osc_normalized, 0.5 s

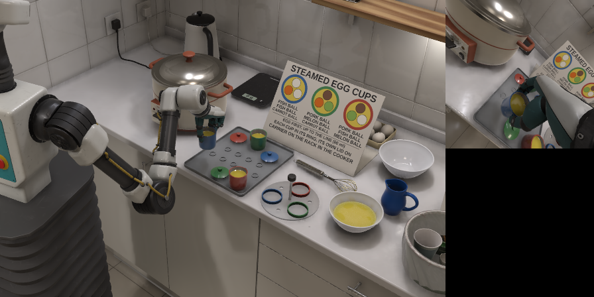R 478 -333 130, 0 0 -100, 100 -10 0, 52, tips 15 13 124, 24 79 125, 6 80 125, -10 43 56, -22 42 51. Base. Camera -952 -1046 1236, 73 34 -59, 42 -91 0

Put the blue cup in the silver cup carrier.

[0.125, -0.557, 0.035, -0.002, 0.005, 0.417, 0.24, 0.002, -0.007, 0.003, 0.000, 0.000, 0.000, 0.002, 0.009, 0.005, 0.000, 0.000, 0.000, 0.000, 0.000, 0.000, 0.000, 0.000, 0.000]
